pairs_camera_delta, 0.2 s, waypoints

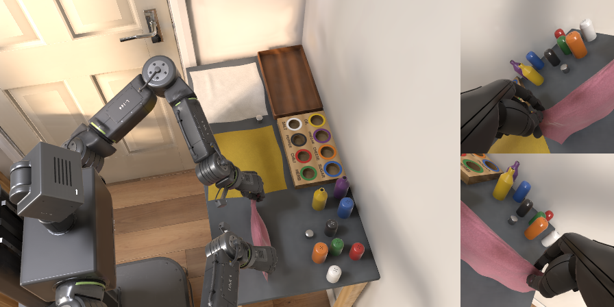R 90 293 1238, 5 53 85, 99 -15 3, 0, tips 13 33 103, 14 46 104, 5 38 53, -8 36 47, -18 35 43. L 63 128 1324, 6 52 85, -99 15 -2, 0, tips 15 -48 99, 20 -56 105, 4 -27 98, -9 -36 47, -18 -35 43. Base. Camera 1311, -6 -52 -85

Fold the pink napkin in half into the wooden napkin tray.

R: position x=-2 y=-14 z=-24 rotation rx=-0.1 ry=+0.0 rz=+0.0 thumb thumb_x=+1 thumb_y=+10 thumb_z=-4 index index_x=+2 index_y=-10 index_z=-4 middle middle_x=+0 middle_y=+0 middle_z=+0 ring ring_x=+0 ring_y=+0 ring_z=+0 little little_x=+0 little_y=+0 little_z=+0 | L: position x=-2 y=-13 z=-21 thumb thumb_x=+2 thumb_y=-13 thumb_z=-8 index index_x=-2 index_y=+16 index_z=-5 middle middle_x=+0 middle_y=+1 middle_z=+0 ring ring_x=+0 ring_y=+0 ring_z=+0 little little_x=+0 little_y=+1 little_z=+1
